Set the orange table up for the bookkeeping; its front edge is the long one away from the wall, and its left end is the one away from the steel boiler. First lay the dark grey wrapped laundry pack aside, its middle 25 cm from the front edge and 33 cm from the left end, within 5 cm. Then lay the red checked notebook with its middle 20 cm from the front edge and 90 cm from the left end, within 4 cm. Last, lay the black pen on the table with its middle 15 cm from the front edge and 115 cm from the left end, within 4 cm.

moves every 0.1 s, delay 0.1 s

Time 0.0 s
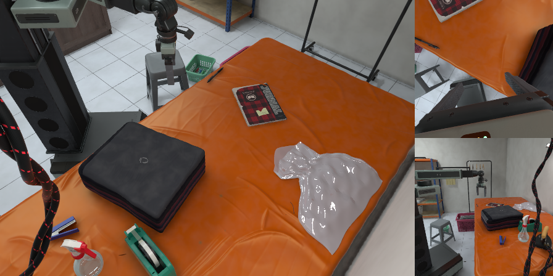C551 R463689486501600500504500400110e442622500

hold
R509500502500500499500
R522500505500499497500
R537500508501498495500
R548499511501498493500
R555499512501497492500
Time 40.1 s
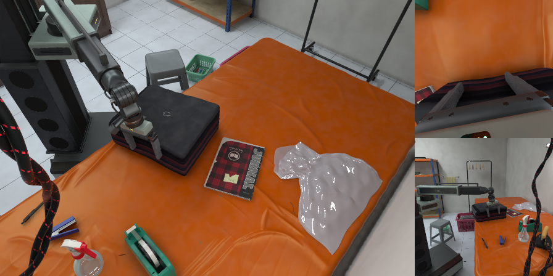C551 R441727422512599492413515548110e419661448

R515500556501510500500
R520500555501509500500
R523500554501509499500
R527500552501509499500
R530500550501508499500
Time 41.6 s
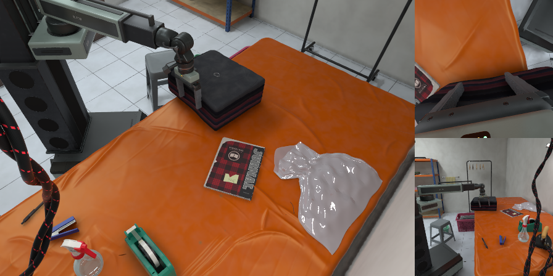C551 R482727490508599488437514576110e455661509

R546501535500506499500
R547500535500506498500
R548500535501506498500
R548501534501506499500
R549501532
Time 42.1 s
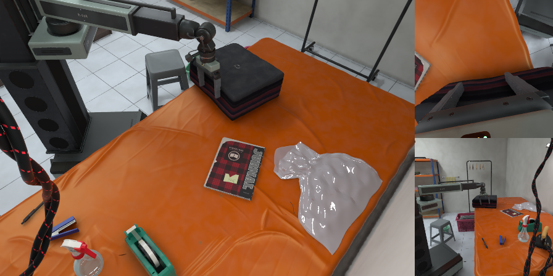C551 R503727507507599488444514581110e475661523

R551501530500503499500
R553500527
R554500524500500498500
R555501519500496498500
R555501515501494499500
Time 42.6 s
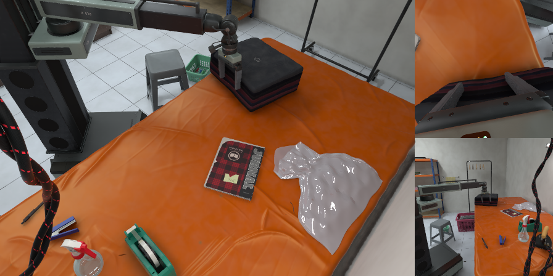C551 R526727520507599488446514583110e498661534

R548501511501494499500
R537501507500495498500
R521500504500497498500
hold
hold
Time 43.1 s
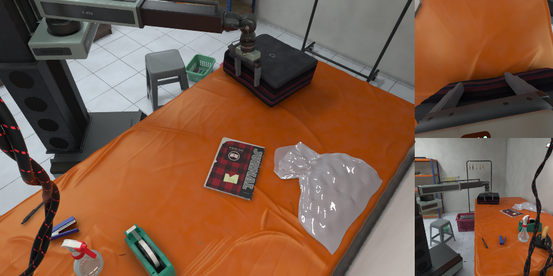C551 R544727524508599489437514577110e514661536

hold
R506500494498497499500
R506499484495493499500
R506498473492489499500
R504496466490486499500
R503495463490484499500
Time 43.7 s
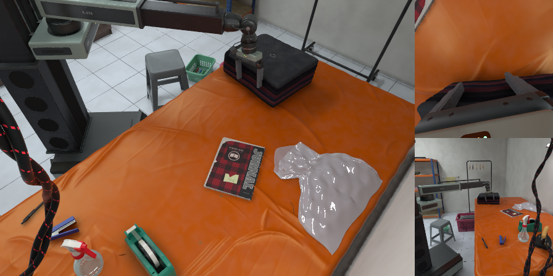C551 R546727518510598484430519569110e514661534

R502494463490484500500
R501494463490484500500
R501493463489484499500
R502492464489485499500
R502491465490485499500
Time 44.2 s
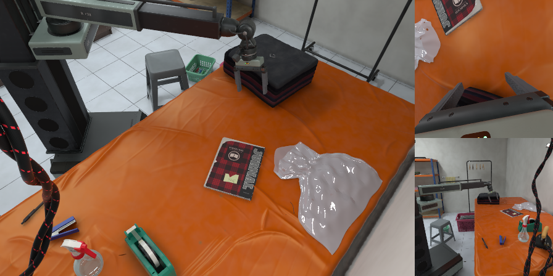C551 R547724499518594470414530542110e511661524

R502491464490485500500
R502490464490484500500
R502490465490484499500
R502490465490484499500
R502489465490485499500
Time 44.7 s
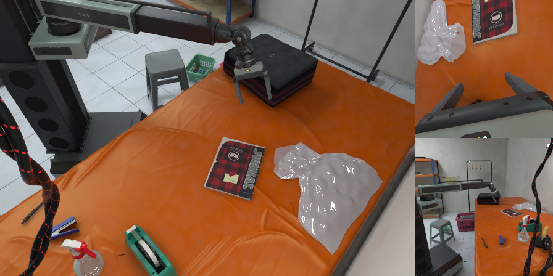C551 R548720480529587461407535509110e505661514

R503489465489485499500
R502489465489484499500
R502489465490484499500
R502489466490485499500
R502488466490485500500
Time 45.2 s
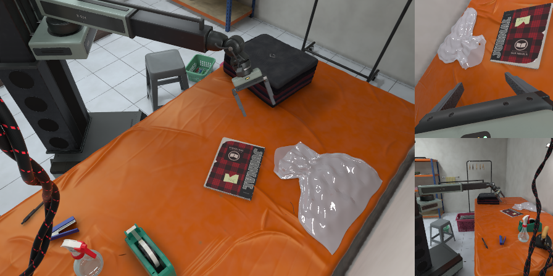C551 R550714461543579456410535476110e498661501

R502487466490484500500
R503487466490484499500
R502488466490485499500
R502489467490485499500
R502489466490484499500
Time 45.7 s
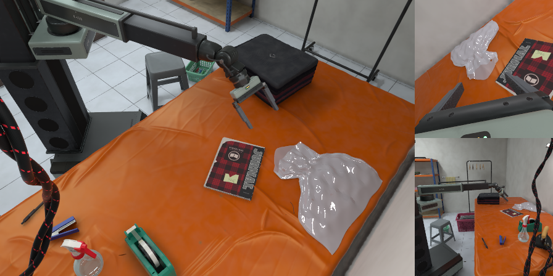C551 R551708443556570456421529446110e492661484

R502489466490484499500
R503490467490484499500
R503490467490484499500
R502490467489484499500
R502490468489484499500
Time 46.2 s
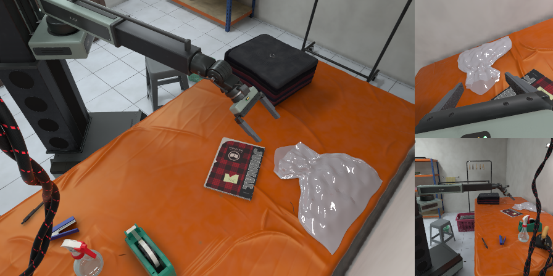C551 R553703425568563463441517421110e486661465

R502490468490484499500
R501491468491485499500
R501492474492487499500
R501494482494491500500
R500497490497495500500
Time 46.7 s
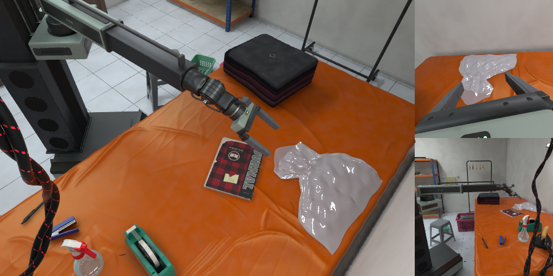C551 R554699409578556472465503406110e482661444

hold
hold
hold
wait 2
R500503500e500504501
R500508500e500510501
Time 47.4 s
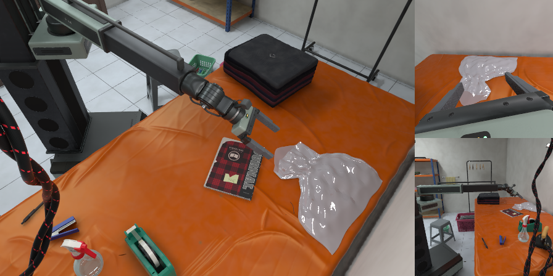C551 R554698407579555474469500405110e482661440

R500515500e500516501
R500520500e501520501
R500525500e502522500
R500528500e503523500
R500528500e502523500
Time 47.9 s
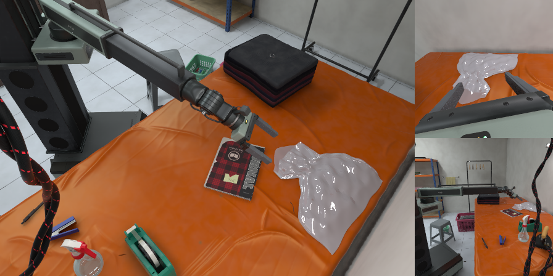C551 R554706407579555474469500405110e482669440

R500527500499500499500e502523500
R500525500e501523501
R500526500e501523500
R500525500e500523500
R500524500e500523500
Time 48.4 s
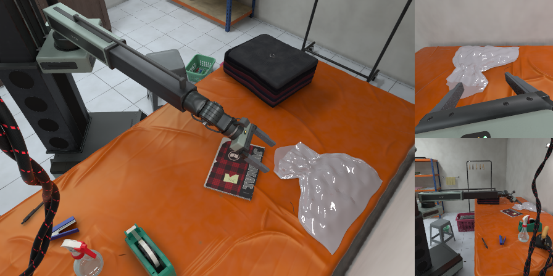C551 R554719407579556474469500405110e482682440

R500525500e500523500
R500525500e500523500
R500526500e501523500
R500525500e500523500
R500525500e500523500
